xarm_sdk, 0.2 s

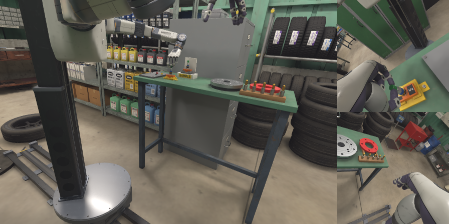R 556 -286 1214, 0 0 -100, 100 0 0, 96, tips 15 -12 123, 21 106 124, 4 106 125, -13 107 122, -28 104 102. L 539 322 961, 0 -1 -100, 66 75 -1, 2, tips 19 -35 106, 19 -58 108, 6 -45 63, -10 -43 56, -22 -41 51. Base. Camera 230 -903 1129, 22 90 -38, 97 -22 5
right.set_servo_cartesian([555.9, -286.0, 1213.7, -180.0, 0.0, 90.0])
right.set_gripper_position(850)
right.move_thumb(14.9, -12.0, 123.1)
right.move_index(21.1, 105.7, 124.2)
right.move_middle(3.9, 106.3, 125.3)
right.move_ring(-12.5, 106.7, 121.6)
right.move_little(-28.1, 104.4, 102.2)
left.set_servo_cartesian([539.3, 322.3, 960.7, -179.6, 0.6, 138.5])
left.set_gripper_position(14)
left.move_thumb(18.6, -34.7, 105.9)
left.move_index(19.5, -57.8, 108.0)
left.move_middle(6.3, -44.9, 62.5)
left.move_ring(-10.0, -43.2, 55.9)
left.move_little(-21.7, -41.3, 50.6)
base.move(0.0, 0.0, 0.0)

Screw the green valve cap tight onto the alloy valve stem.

right.set_servo_cartesian([555.7, -285.5, 1213.9, -180.0, 0.0, 90.0])
left.set_servo_cartesian([538.8, 322.8, 960.3, -180.0, 0.2, 127.5])
left.set_gripper_position(0)
left.move_thumb(18.8, -42.7, 101.8)
left.move_index(20.4, -50.0, 104.0)
left.move_middle(6.3, -44.7, 63.2)
left.move_ring(-10.3, -42.7, 56.0)
left.move_little(-21.0, -40.5, 51.4)
